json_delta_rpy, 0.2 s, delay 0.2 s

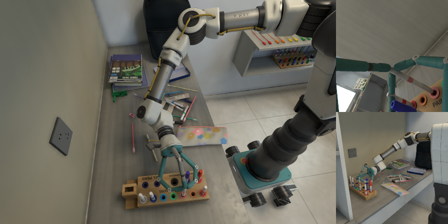R 554 149 145, -8 100 -2, 3 -2 -100, 8, tips 0 -9 167, 9 5 167, -10 6 168. Base. Camera 621 250 697, -12 -60 -79, -97 23 -3

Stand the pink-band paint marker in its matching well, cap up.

{"arm": {"position": {"x": -0.1, "y": 0.3, "z": -4.4}, "grip": 0.00}}
